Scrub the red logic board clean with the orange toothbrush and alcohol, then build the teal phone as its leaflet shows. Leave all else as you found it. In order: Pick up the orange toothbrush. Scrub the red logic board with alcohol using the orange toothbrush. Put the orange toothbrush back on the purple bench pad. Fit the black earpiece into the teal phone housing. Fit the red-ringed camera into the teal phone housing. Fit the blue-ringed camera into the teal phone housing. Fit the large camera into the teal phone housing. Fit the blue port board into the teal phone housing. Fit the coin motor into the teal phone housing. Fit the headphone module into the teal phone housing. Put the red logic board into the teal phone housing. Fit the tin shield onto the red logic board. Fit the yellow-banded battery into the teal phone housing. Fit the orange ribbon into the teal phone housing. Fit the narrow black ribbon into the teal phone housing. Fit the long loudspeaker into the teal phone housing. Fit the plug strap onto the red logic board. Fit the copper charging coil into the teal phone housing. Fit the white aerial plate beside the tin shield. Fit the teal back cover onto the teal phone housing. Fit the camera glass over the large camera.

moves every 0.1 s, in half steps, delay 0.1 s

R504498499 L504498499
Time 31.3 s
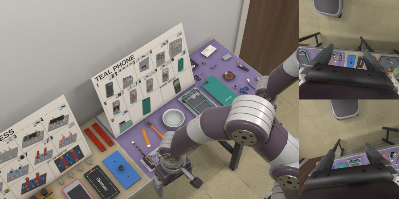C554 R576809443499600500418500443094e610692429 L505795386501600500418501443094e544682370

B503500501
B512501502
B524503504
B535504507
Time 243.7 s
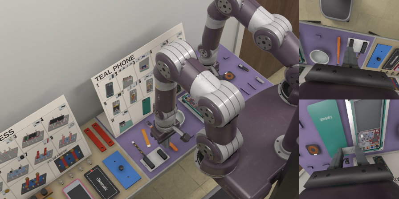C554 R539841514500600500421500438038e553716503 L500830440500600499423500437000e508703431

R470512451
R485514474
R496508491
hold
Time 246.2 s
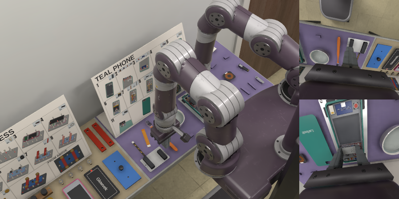C554 R533845503500600501423500436046e546719495 L500830440500600499423500437000e508703431

hold
hold
R502496500
hold
hold
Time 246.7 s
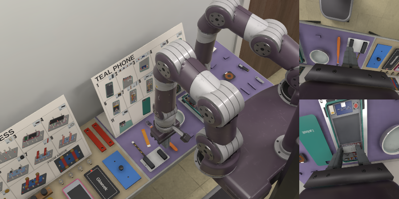C554 R533845503500600501423500436043e546719495 L500830440500600499423500437000e508703431

R502498498500500500471
hold
R504500499500500502460
R504502499
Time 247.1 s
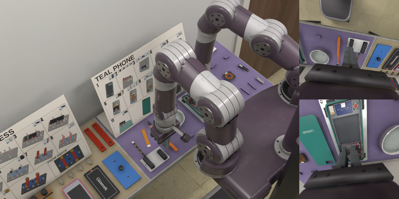C554 R533845503500600501423500436000e546719495 L500830440500600499423500437000e508703431

R502504500
R502506500
R502504500
hold
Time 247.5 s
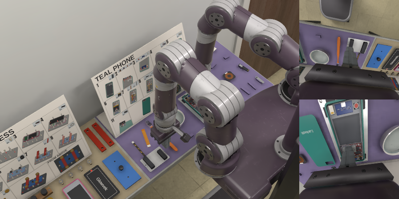C554 R533846503499600501423500436000e546719495 L500830440500600499423500437000e508703431

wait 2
R502508500
R502512500
R502516500
R502518500
hold
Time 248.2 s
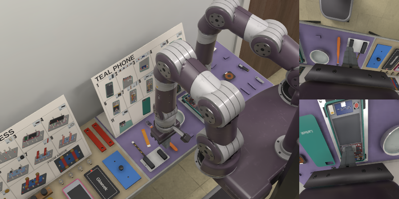C554 R533846503499600501423500436000e546720495 L500830440500600499422500437000e508703431

hold
hold
R502514500
R502510500
R502506500
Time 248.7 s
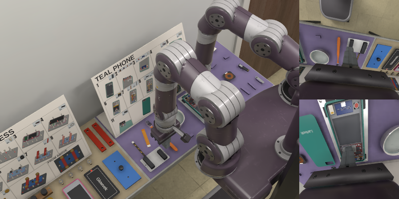C554 R533846503499600501423500436000e546720495 L500830440500600499423500437000e508703431

R502504500
R502502500
hold
hold
R505482503500498500500
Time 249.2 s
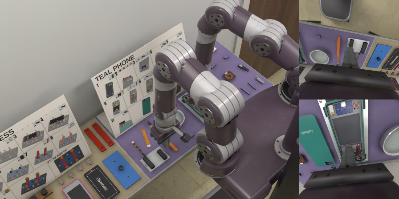C554 R533846503499600501423500436000e546720495 L500830440500600499423500437000e508703431

R513464514500490500517
R532470543500464500500
R554486571498436500532
R561496588498422500500
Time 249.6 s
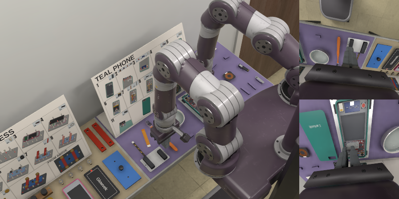C554 R536841507499600501432500427017e550715498 L500830440500600499422500437000e508703431

R556498593498418500517
R528500595500416500500
R493500595502414500516
R462500590502416500500
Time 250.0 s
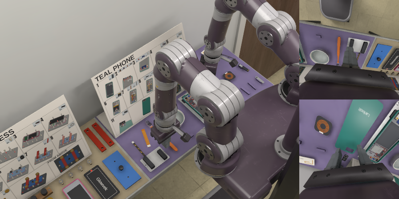C554 R546841527499600499485499401049e561716512 L500830440500600499423500437000e508703431

R441498588502420500514
R433498586502422500500
R434500581502426502505
R450508560502446502500
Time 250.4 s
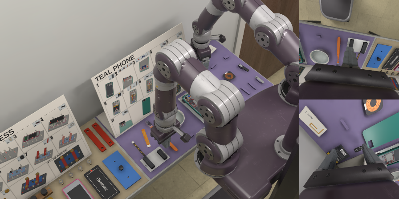C554 R535841546500600499544499410079e560725517 L500830440500600499423500437000e508703431

R472516536502468502500
R486512515502486502500
hold
hold
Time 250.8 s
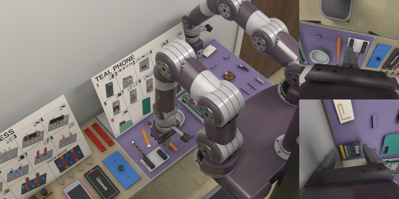C554 R528843555500600499568500426083e559734519 L500830440500600499422500437000e508703431

hold
hold
hold
R495502493497498496493
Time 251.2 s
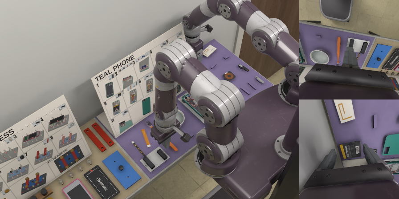C554 R528843555499600500567501426083e559734519 L500830440500600499422500437000e508703431

R489506486
R492514487
R499518492
R501518496
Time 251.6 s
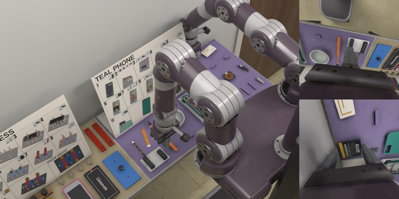C554 R526845554501600499568499427076e557736518 L500830440500600499423500437000e508703431

R502514498
R502508500
hold
hold
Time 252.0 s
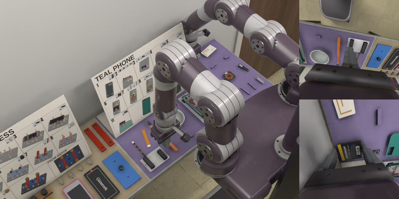C554 R526848554501600499568499427076e557739518 L500830440500600499423500437000e508703431

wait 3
R502498498502500500494
hold
R500498498500500500494
hold
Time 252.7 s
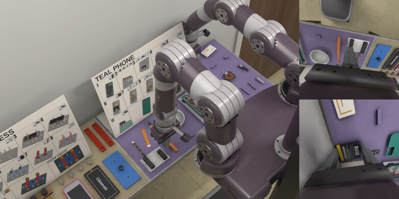C554 R526848553501600500568499427070e557739518 L500830440500600499423500437000e508703431

R502498500500500500494
hold
R502494500
R502478498
R507464495
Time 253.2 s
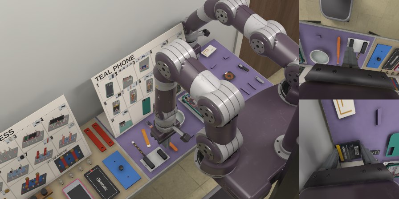C554 R526848554501600500568499427067e557739518 L500830440500600499423500437000e508703431

R536466475
R567478455498502500500
R581488444
R585496442498502498500
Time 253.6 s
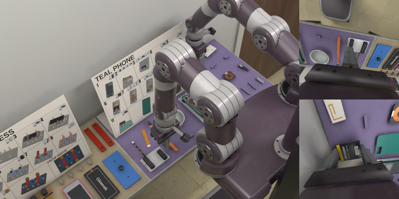C554 R533842549500600500568500426067e560728517 L500830440500600499422500437000e508703431

R586498439
R579498434500502498500
R555498423
R524498410500502498500
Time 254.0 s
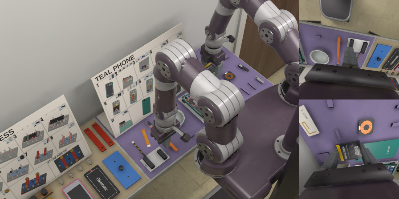C554 R551842536500600500567500425067e565718517 L500830440500600499423500437000e508703431

R492498404
R470498406
R460500406498502500500
R458500408
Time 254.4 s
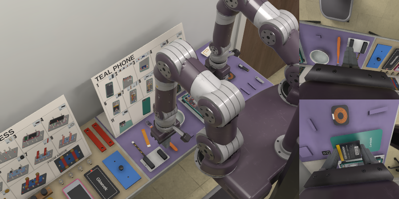C554 R550841517501600500566499425067e559715508 L500830440500600499423500437000e508703431

R459500410500502500500
R460500418500502500500
R469506441
R478512468
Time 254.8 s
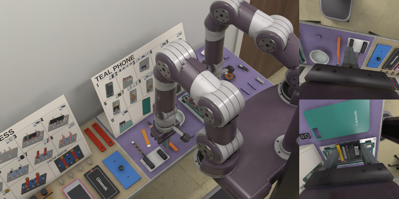C554 R542842497501600500564500423067e548715493 L500830440500600499422500437000e508703431

R488508488
hold
hold
hold
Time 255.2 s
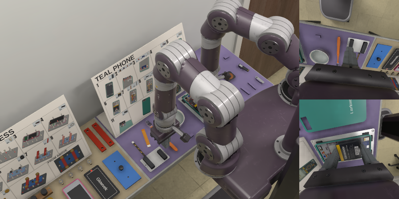C554 R539844493501600500564499423067e547717489 L500830440500600499422500437000e508703431

hold
R505500495
R509502494500502502500
R507504495
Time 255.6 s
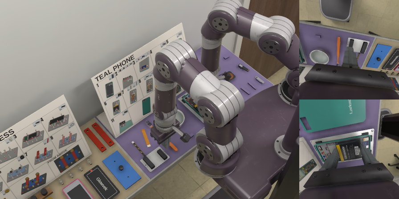C554 R540844492501600500564499423067e547717489 L500830440500600499423500437000e508703431

R506506497500500502500
hold
R502500500
hold
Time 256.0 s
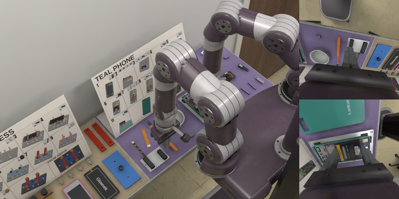C554 R540846492500600500564500423067e549719487 L500830440500600499423500437000e508703431

hold
hold
R502498498500500500510
R502498500500500500505
R502498500
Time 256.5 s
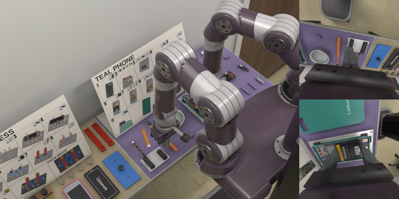C554 R541846491500600500564500423077e549719487 L500830440500600499423500437000e508703431

hold
R502496500
R502492500
R502492498
